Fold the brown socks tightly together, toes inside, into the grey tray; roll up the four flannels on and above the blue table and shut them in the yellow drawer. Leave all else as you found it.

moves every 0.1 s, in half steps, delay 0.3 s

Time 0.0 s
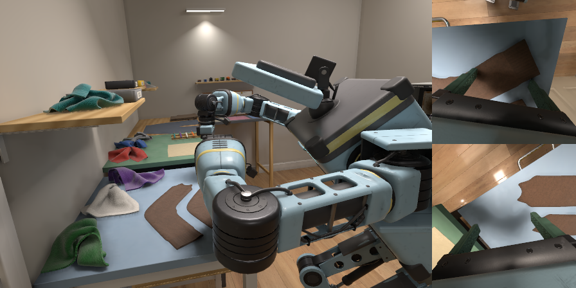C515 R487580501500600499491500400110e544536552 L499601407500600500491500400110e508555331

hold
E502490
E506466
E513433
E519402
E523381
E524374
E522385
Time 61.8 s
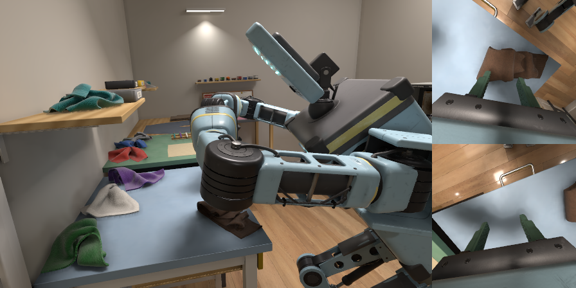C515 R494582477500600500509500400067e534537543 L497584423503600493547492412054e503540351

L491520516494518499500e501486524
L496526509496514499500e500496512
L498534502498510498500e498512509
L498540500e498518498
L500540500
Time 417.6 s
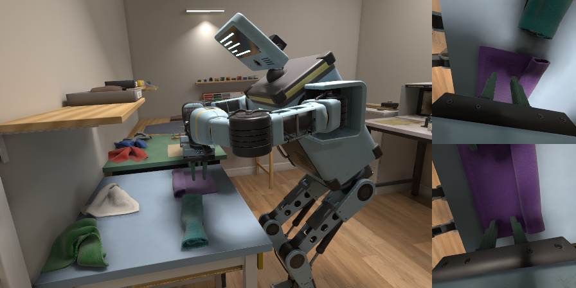C515 R473592504502597477402497480029e480543593 L480592468495599510402497480029e518535394

R518504504 L516504503
R508504502500500498500 L508502502
R502502500
hold
hold
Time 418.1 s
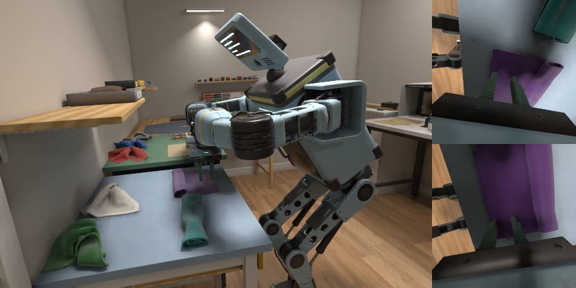C515 R478593505504597477402499480029e481544595 L485593469498599510402500480029e519536394

R506500501 L506502501
R512504502 L511504504
R517508506 L517506506
R521510506 L521510506e500498500
R521514506e502500509 L521516506
R517518506 L517518506
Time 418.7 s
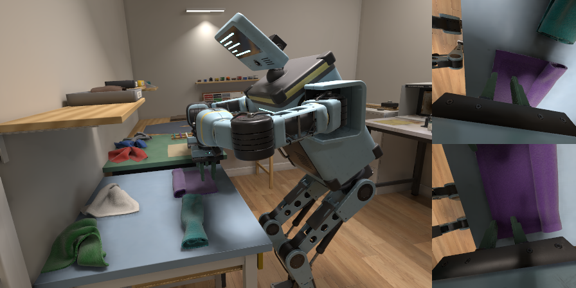C515 R480594505505597477402500479029e481545595 L487594470498599510402500480029e519536393

R514522503502500500500 L514522503
R510524502 L510524502
R506520501 L504522501
R502516500 L502516500
hold
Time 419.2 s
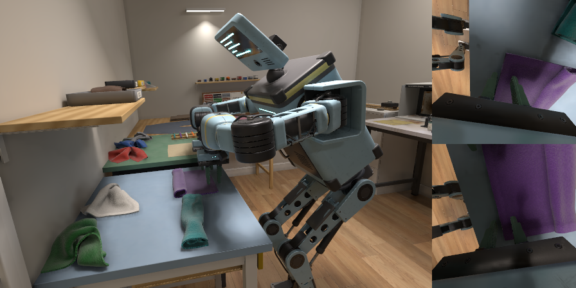C515 R484598507504597478402500480029e482546596 L492599471498599510402500480029e519537393

R500502500
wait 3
R500502500 L500502500
R500504500 L500504500
R500504498 L500504500
R500504498 L500504500
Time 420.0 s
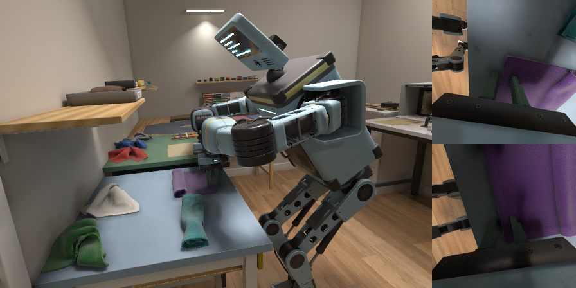C515 R485601507504597478402500480029e482548596 L492601471498599510402500480029e519539393

hold
R498502500500500500495 L498504500500500498495
hold
R496504499500500500493 L498504500500500500494
R494502499 L496502499
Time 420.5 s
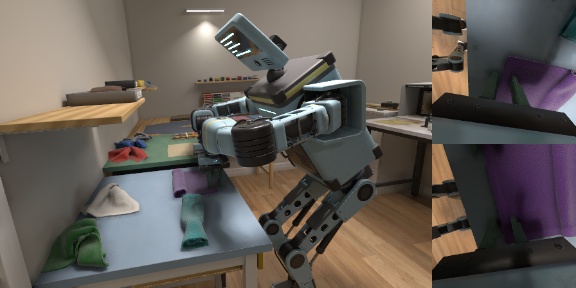C515 R485601507504597478402500480029e482548596 L492602471498599510402500480029e519540393

R494502499500500498491 L496504499500500498491
R494504499500500498491 L494504499500500498491
R496504499500500500497 L494502499500500500497
R496504499 L494504499
R494504499 L494504499
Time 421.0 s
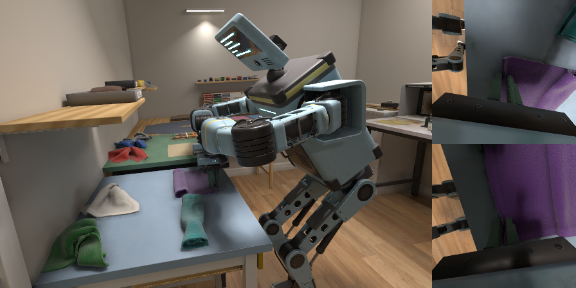C515 R484601506505597478402500480008e482548596 L491602471498599510402500480010e519540393

R494502499 L494504499
R494502499
hold
hold
L498504498
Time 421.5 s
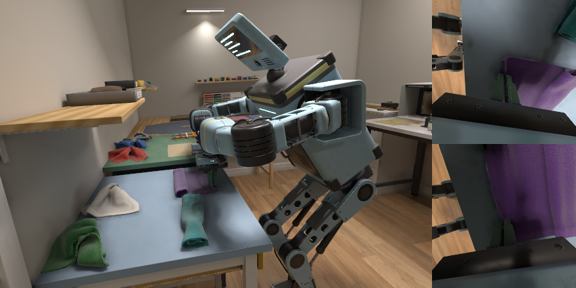C515 R483601506504597478402500480003e482548596 L490601471498599510402500480005e519540394

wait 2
R498496502 L496496499
R494486501 L494486499
R490474500 L490476498
R486468497 L487468495498500500495
R484466497500500498500 L482464496
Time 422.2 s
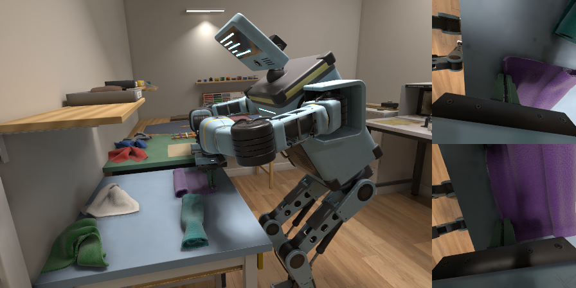C515 R482600506504597478402500480003e482548596 L490600471498599510402500480004e519539394

R482466498 L482466496500500498500
R480466498501500496500 L478468496501500496500
R476470495501500496500 L476468495501500496500
R475472495501500496500 L476472495501500496500
R475474495501500496500 L475474495501500496500
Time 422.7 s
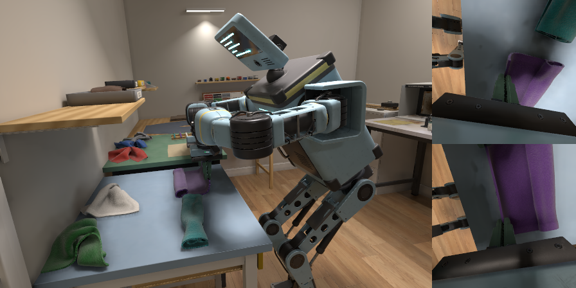C515 R478592506505597478402501480003e481544595 L485592470499599510402501480003e518535394

R471476494501500496500 L471476494501500496500
R469480494501500496500 L469480492501500496500
R467484493501500494500 L467484493501500494500
R467486493502500492500 L467486493502500492500e489488516
R467488493502500492500 L467488493502500492500
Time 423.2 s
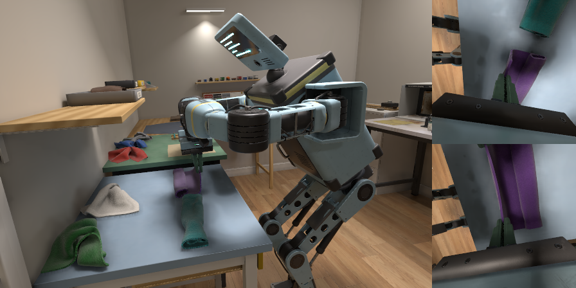C515 R471584504509597479402505480003e479540592 L478585468503599511402505480003e517532396

R465488493501500494500 L465490493501500494500
R465490493501500494500 L465492493501498494500
R464496495501500494500 L465496491501498494500
R465502493501500494500 L465502493502500492500
R465506493502500492500 L465506493502500492500
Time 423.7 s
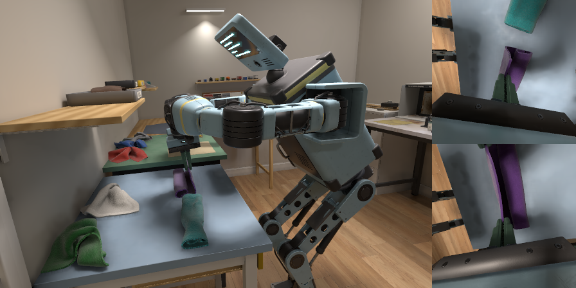C515 R461581502516597480403512480003e478538586 L468581466509599512403512480003e514530400

R467512493502500492500 L467512493499500494500
R469516494501500494500 L469516492499500494500
R469520494501500494500 L471520492502500492500
R471522494502500492500 L471524494502500492500
R474526497504500493500 L473528494501500494500
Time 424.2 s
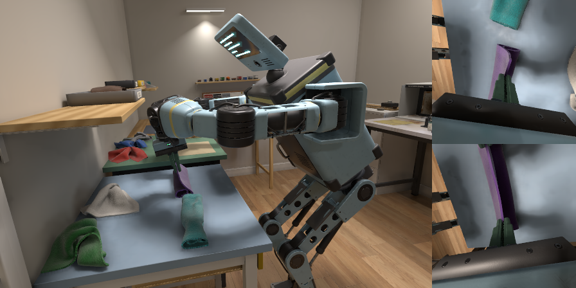C515 R452582500522596481404519480003e476538579 L459582464516598513404518480003e510531407

R476528497503500495500 L476528495501500494500
R480532496501500496500 L480532496501500494500
R482532496501500496500 L484534497501500494500
R488528498501502496500 L489528496
R494520499 L493520496500500498500e498502512
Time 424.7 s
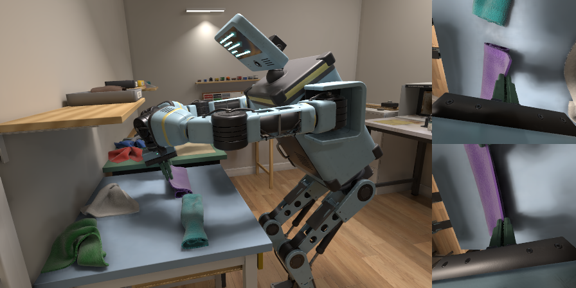C515 R444589499529594483405525480003e476541570 L452589463522596515405525480003e507535415

R496510499500500498500
L500502500
hold
hold
R498500500 L496500499
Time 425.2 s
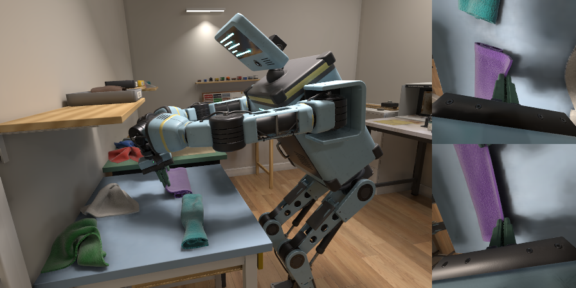C515 R442595498531593483406528480003e476543565 L449595462525596516406527480003e505538419

R494502499 L494502499
R490504498 L490504498
R488506500502500502500 L488506498
R488508500 L490508498
R490510498500500502500 L490510498498500500500
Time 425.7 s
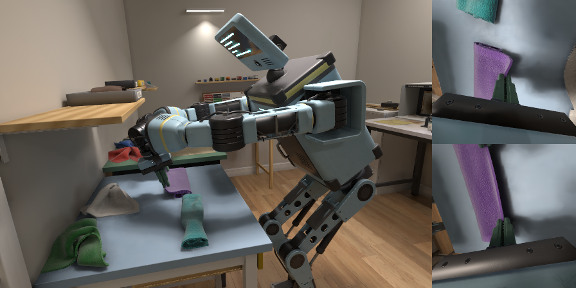C515 R441595498531593483406528481003e476543564 L449595462525596516406527480003e505538420

R492512498500500502500 L492512498
R494512499 L494512499500500502500
R496510499500500502500 L496510499
R498508500 L498508498
hold
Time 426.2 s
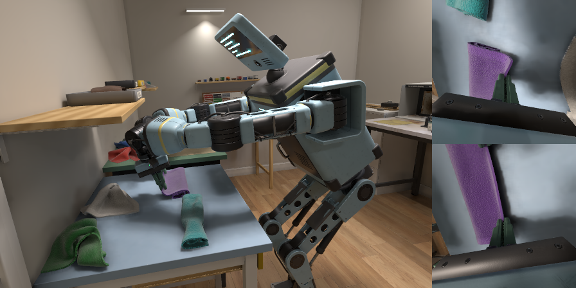C515 R438598497530594483406526480003e477544561 L446598462524596515406527480003e504539424

L500502500
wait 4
L502500500
hold
hold
hold
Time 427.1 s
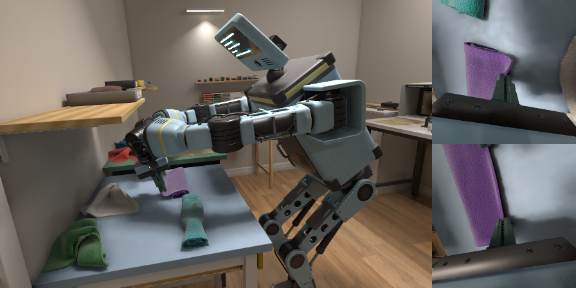C515 R438599497529594483405526480003e477544562 L446599462524596515406526480003e504540424

R502494500500500502500 L502492500500500502500
R506486501 L506484501499500504500
R510476502499500504500 L510474502499500506500
R514470503499500506500 L514470503499500506500
R515468505498500508500 L516466501498500508500
R518468504498500508500 L520468504498500508500
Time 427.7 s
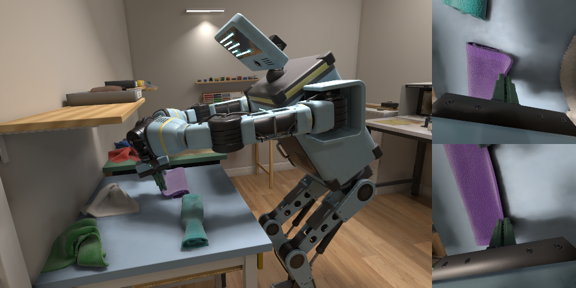C515 R439598497528594483405525480003e476544563 L446598462522596515405525480003e504539422

R520470504498500508500 L522472504498500508500
R522472504498500510500 L522472504498500508500e512478470
R524474505498500510500 L522472504498500508500
R525474505498500508500 L524474505498502508500
R525476505498500508500 L525476505498502510500
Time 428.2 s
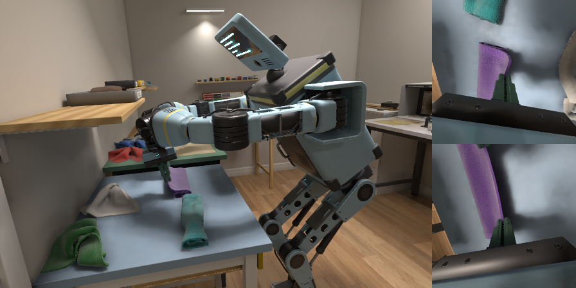C515 R443589498521596481404517480003e476541572 L451589463515598513404517480003e507535413

R525478505498500508500e502484529 L525478505498500510500
R527480506498500508500 L527480506498500508500
R529482506498500508500 L529480506499500506500
R531484506499500506500 L531482506499500506500
R533486507499500506500 L533488507499500506500
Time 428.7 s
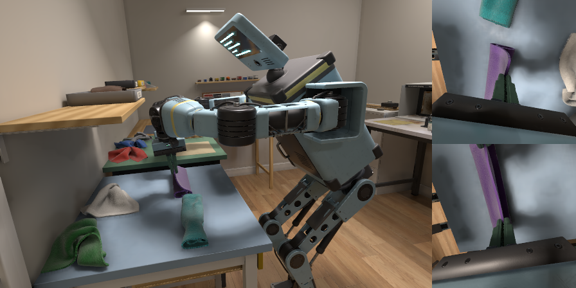C515 R450582500513597480402509480003e476537580 L458583464506599512402508480003e511530405

R533488507499500506500 L533488507499500506500
R533488507499498506500 L533486507499500506500e511482484
R529484506499500506500 L529482506499500506500e511484484
R525478505499500504500 L525480505499500504500e508484489
R514478503500500498500 L514480503500500498500e502488498
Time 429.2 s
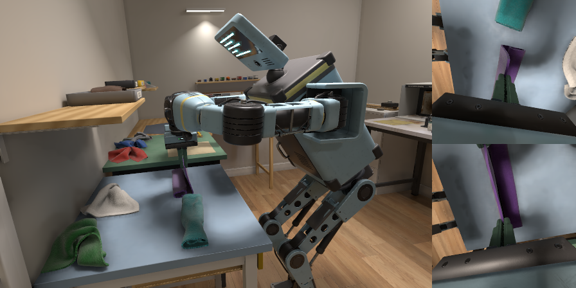C515 R459578501506597478402502480003e478535587 L466578466500599510402502480003e514528400

R500480500502500492500 L500480500501500494500
R484494497502500490500 L484494497502500492500
R471504494502500492500 L471504494502500492500
R467510493502500492500 L467510493502500492500
R467512493501500494500 L467512493501500494500
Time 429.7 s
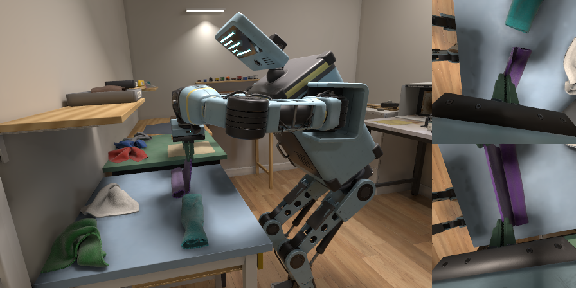C515 R464573503506597478402501480003e478533589 L471573467499599510402502480003e516524398

R469514494501500494500 L469514494501500496500
R469516494501500494500 L469518494501500494500
R471520494501500494500 L471522494501500494500
R475524495501500494500 L473524494501500494500
R476526495501500494500 L475526495501500494500
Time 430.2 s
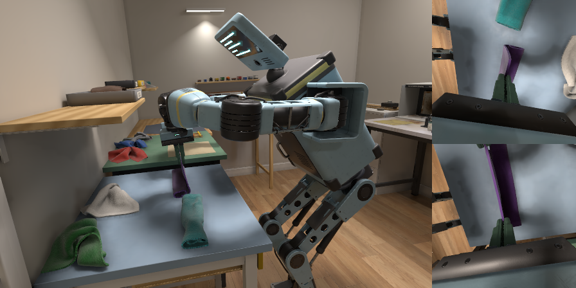C515 R455575501513597480402509480003e477534583 L463575465506599512402508480003e513527403

R476528495501500494500 L478528496501500494500
R478530498501500494500 L480528496501500494500
R482530498503500495500 L480530496501500494500
R484532497503500495500 L482532496499500494500
R484532497501500496500 L485532495499500496500
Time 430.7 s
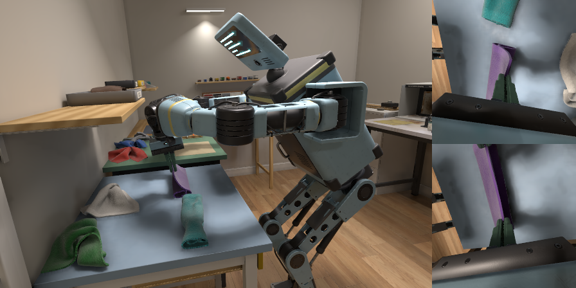C515 R448582499519596481403515480003e476537577 L456582464512598513403515480003e509531408

R484534497501500496500 L487534495501500496500
R486534497501500496500 L488536498501500496500
R490536498501500496500 L490536498501500496500e495512515
R494534499 L492536498501500496500
R496528501500500498500 L494528499
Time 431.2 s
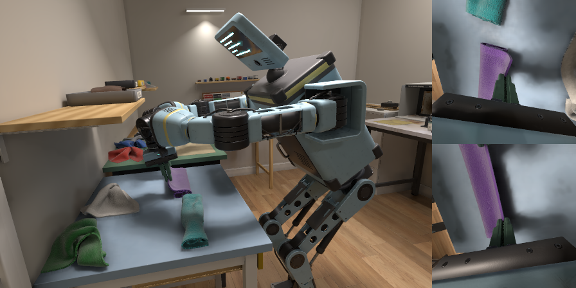C515 R444591498524596482404520480003e476541571 L451591463517598514404520481003e507536414

R496520499 L498520500
R498512500 L500510500
hold
hold
hold
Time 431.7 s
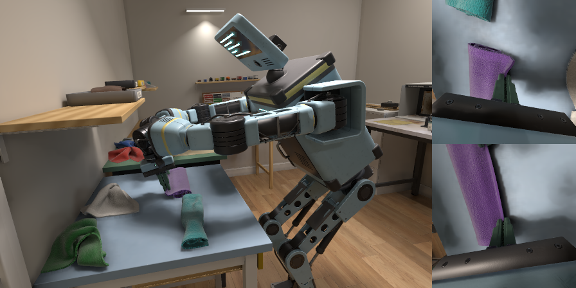C515 R442599498526595483405523480003e476545568 L449599462519597515404522480003e506539417

R504490501500500502500 L504492499
R508480502499500506500 L508480500499500504500
R514468503498500508500 L514468503499498506500
R520460504498500508500 L518462504498498508500
R524458505498500508500 L522460504498500508500
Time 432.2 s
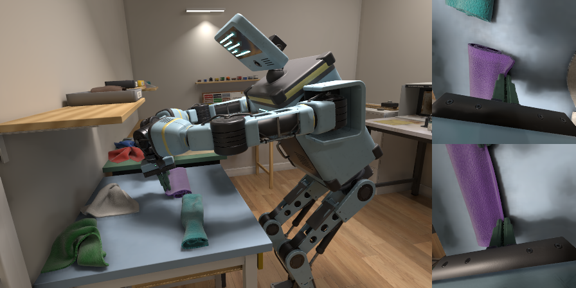C515 R442598498525595482404521480003e476545568 L450598462519597514404522481003e506539417

R525460505498500508500 L525460505498500508500
R527462506498500508500 L527460506498500508500e514472470
R529462506498500508500 L529462506498500508500
R529462506498500508500 L529462506498500508500
R529464506498500508500 L529464506498500508500
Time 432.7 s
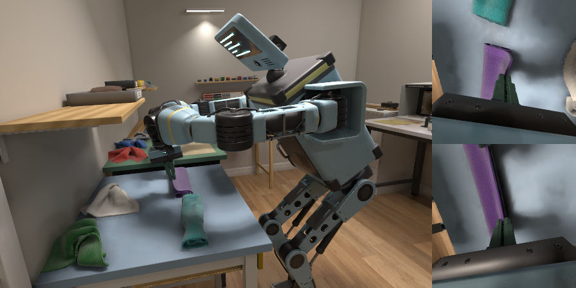C515 R448588499517597481403513480003e476540577 L455588464511599513403513479003e509534409

R529464506498500508500 L529462506498500508500
R531464506498500508500e503476523 L531462506498500508500
R531462506499500506500 L531462506
R531462506 L529462506500500502500
R529464506500498502500 L529464506500500502500
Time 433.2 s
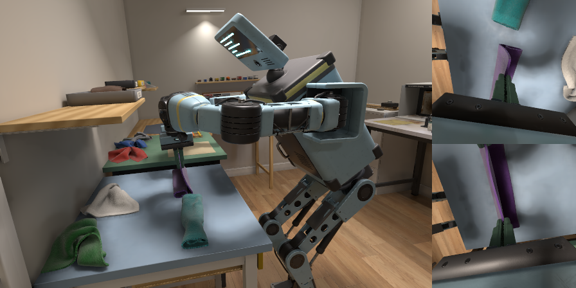C515 R456577501509597479402505480003e477536584 L463578465503599511402505479003e513528402

R529462506 L529462506
R531460506500500502500 L531460506500500502500e507474493
R532462504 L531462506e507470493
R531464506 L531464506500500502500
R531464506500500502500 L531464506
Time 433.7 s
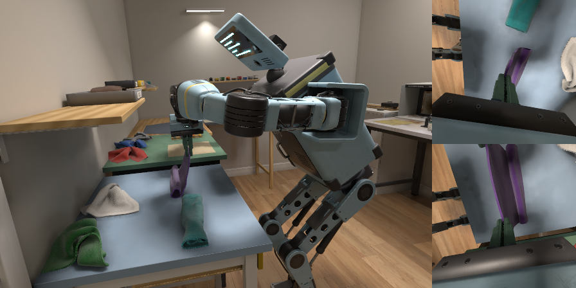C515 R465567503506597478402502479003e478530588 L472567467500599511402503479003e515523398

R533464507 L531464506500500502500
R535466507 L535466507
R535468507 L535466507
R535468507 L535466507
R535468507500500500500e505472505 L535468507
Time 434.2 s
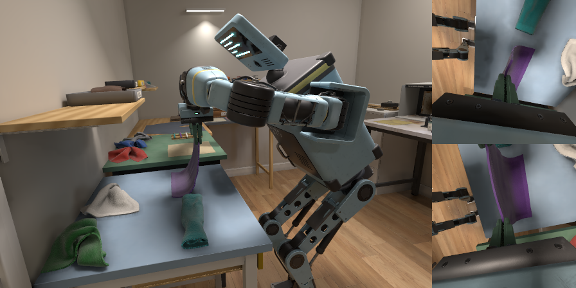C515 R475556505505597478402500480003e479525591 L482556469498599511402501479003e518516396

R537468508e505474507 L537468508
R539470508 L539470508
R541476508 L541476508
R543480509 L543480509
R547488510 L547486512
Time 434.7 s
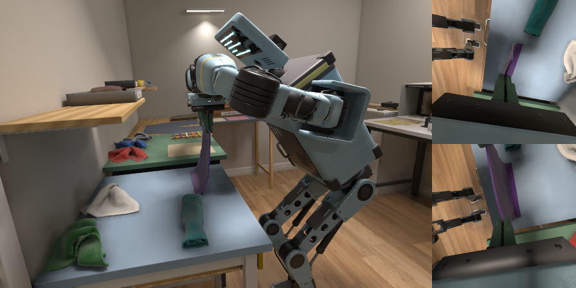C515 R485547507505597478402500480003e480519592 L492547471498599510402501479003e521510395

R547494510 L549496512
R549500510500500498500 L549500510500500498500
R549504508501500496500 L547502510501500496500e507490497
R549504508501500496500e503490505 L547504510
R549504510 L549504510501502496500
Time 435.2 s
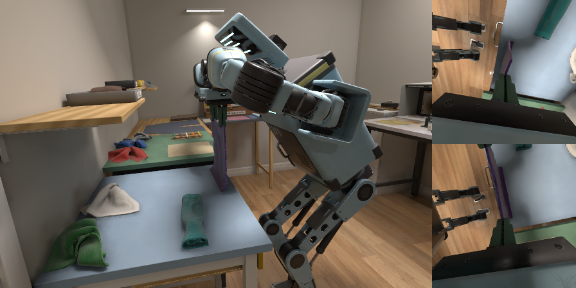C515 R496544509505597478402500480003e481516593 L503545474499599510402501479003e522508395

R547504510501500496500 L549504510
R547508510 L549508510501500496500
R545510509501500496500 L545508509
R529506506 L529504508500500498500
hold
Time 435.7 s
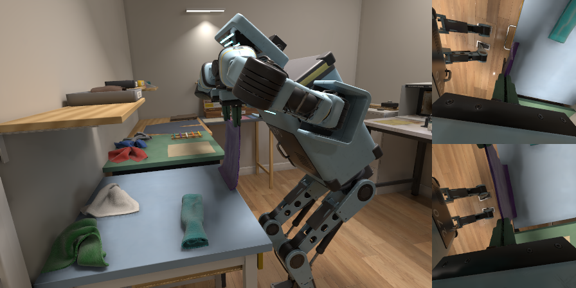C515 R509546512508597479402503480003e481514594 L517546476501599511402504480003e523506395

hold
hold
hold
hold
R518510504500498498500 L518512502500500498500
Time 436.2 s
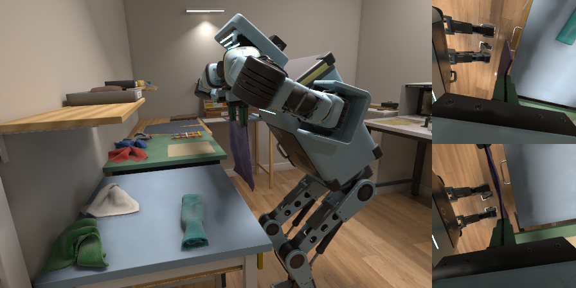C515 R514547513509597479402505480003e481514594 L522546478503599511402505480003e523505395

R532520504501498496500 L532524504
R518530502 L518534504
R490536498 L492538498e497516495
R468532496500500502500 L469532494500500502500
R457524491499500506500 L455522491499500506500
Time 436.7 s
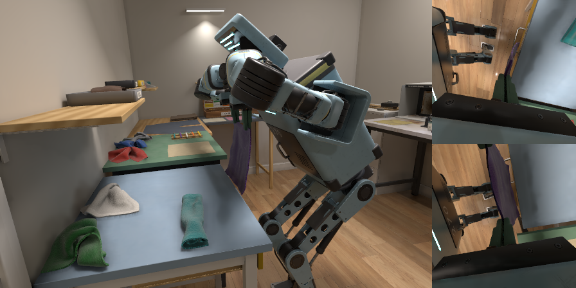C515 R518549514511597480402506479003e481515593 L526550478504599511402506480003e522506395

R453516490498500508500 L453514490498500508500
R451512490499500506500 L451512490498500508500
R451512490499500506500 L451512490498500508500
R451514490498500508500e501506504 L451516488498500508500
R453516490498500508500e501506504 L451518488498500508500
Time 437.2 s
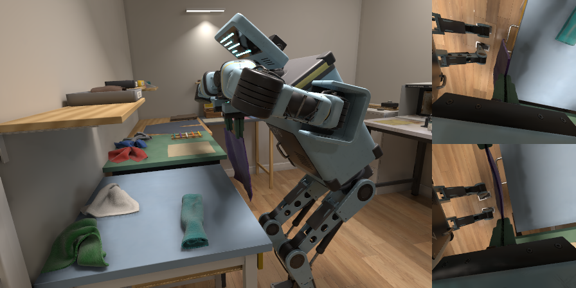C515 R509556512507597479402503479003e480521594 L516557476500599511402502480003e522511394

R453518490498500508500e500508508 L453518490498500508500
R453518490498502508500e499512504 L453518490498500508500
R453518490498502510500 L453518490498500510500
R455520491498500510500 L455518491498500510500
R455520491498500508500 L455520491498500508500
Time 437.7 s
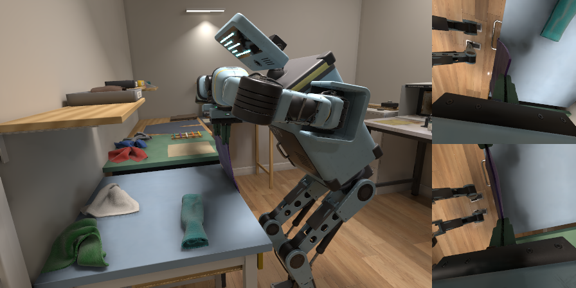C515 R496561509501597478402496479003e480523596 L503561473494599509402496480003e521515393

R453520490498500508500 L455520493498500508500e498504502
R453520490498500510500 L453522490498498510500
R455520491498500510500 L453520490498500512500
R455522491498500512500 L455520491498500512500
R453522490495500513500 L453520490497500514500
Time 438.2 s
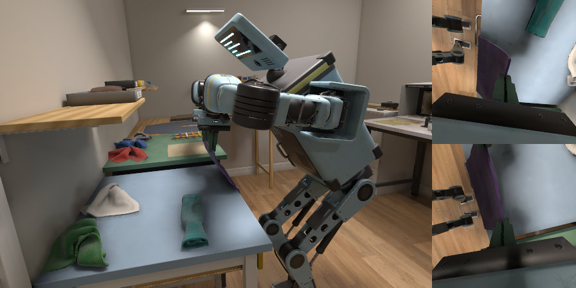C515 R483567506494597476403488479003e480527595 L490567471487599508403488480003e520518393

R453520490497500514500 L453522490497500514500
R453522490497500514500 L453522490497500514500
R455522491498500512500 L455522491497500514500
R455522493497500514500 L455522491497500514500
R455522491497500514500e499506496 L455524491497500514500
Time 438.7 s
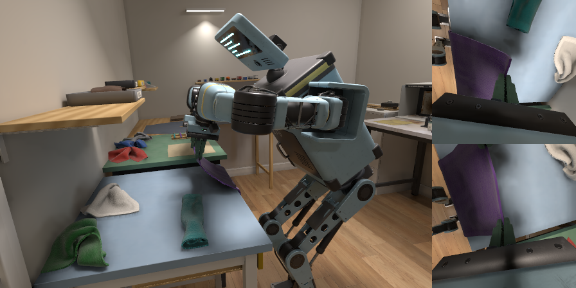C515 R470572503483595474405477480003e480531595 L477573468476597505405477480003e519521393

R455524491497500514500 L455524489497500514500
R455524491497500514500 L455524491499500514500e497506504
R457526491497500514500 L455524491497500516500e498510502
R455524491496500518500 L455524491496500518500e498514502
R455526491496500518500 L457526491496500518500
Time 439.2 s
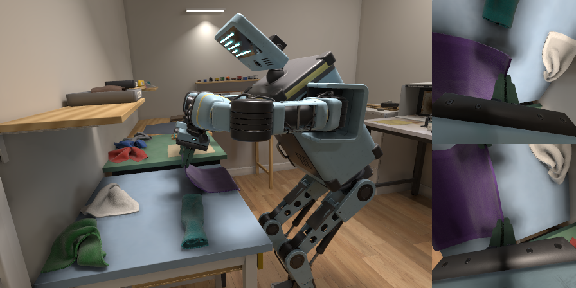C515 R458579501472591471408465480003e479534594 L465579465464593503408465481003e518526394

R457524489494500517500 L457524491496500518500
R457526491494500517500 L457528489496498518500
R459526492496500518500 L459524492496498518500
R467520493497500514500 L467520493497500516500
R478516496498500510500 L476514495498502512500
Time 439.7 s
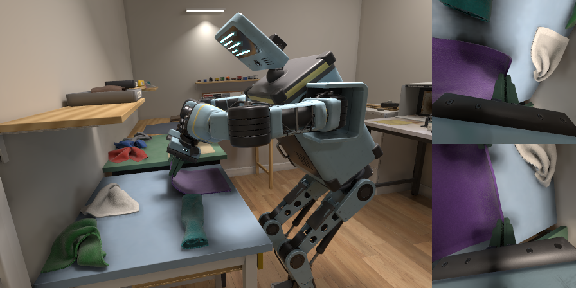C515 R446586498458585468415451482003e479539593 L453586463450587500414451483003e517529395

R488508500499500506500 L488508498
hold
hold
hold
R498502500500500502500 L496502499500498502500
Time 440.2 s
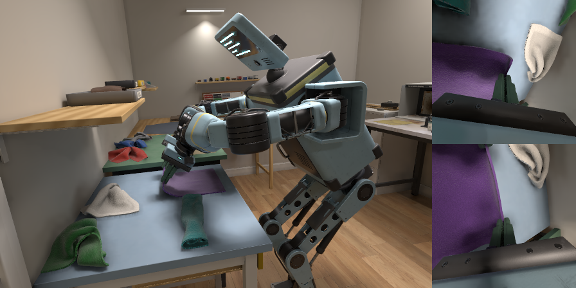C515 R439590497450580466420443483003e480543592 L446591462442582499420443484003e517534396

R492504498 L492504498
R488506498500500502500 L490506498500500502500
R488506498499500504500 L488506498499500504500
R486508499 L486508497499500504500
R486508499499502504500 L486508497499500504500
R486508497499502506500 L486508497499500504500
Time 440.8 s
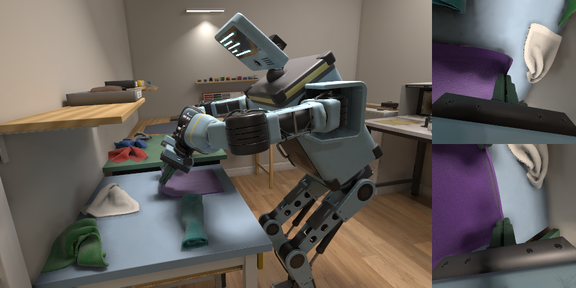C515 R437591497449579466420442483003e480543592 L444592461441581498420442483003e516534397

R486508497 L486508497499500504500
R488506498499500504500 L490508498499500504500
R490504498 L492504498
L496502499
hold
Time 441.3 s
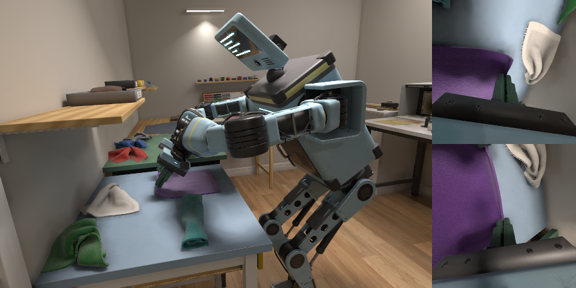C515 R434594496446577466422439484003e480545591 L441594461439579498422439484003e516536398

hold
hold
R504502501 L504500499500500502500
R510502500 L510502500
R516504501500500502500 L516504499500500502500
R520504502 L519504498499500504500e506498491
